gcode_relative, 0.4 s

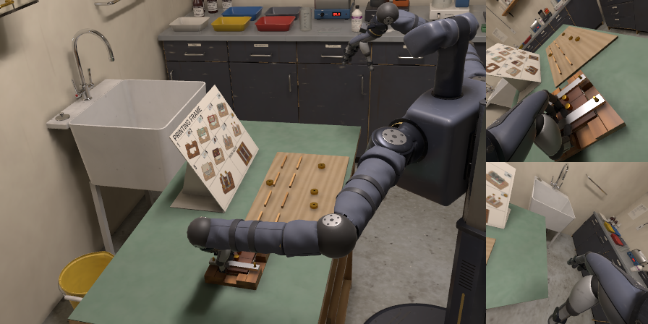R 537 -246 293, 0 0 -100, 100 0 0, 96, tips 15 -12 123, 21 106 124, 4 106 125, -13 107 122, -28 104 102. L 291 607 30, 4 0 -100, -55 84 -2, 6, tips 17 -32 107, 18 -60 108, 7 -45 63, -10 -43 56, -22 -42 51. Base. Camera -607 1228 966, 68 -54 -50, -65 -75 -8

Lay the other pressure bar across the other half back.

T2 G91 G1 X0.0 Y0.0 Z0.0 A0.0 B0.0 C0.0 S3.2
T2 M100 (thumb) -0.3 7.8 5.0
T2 M100 (index) -2.0 -9.0 5.9
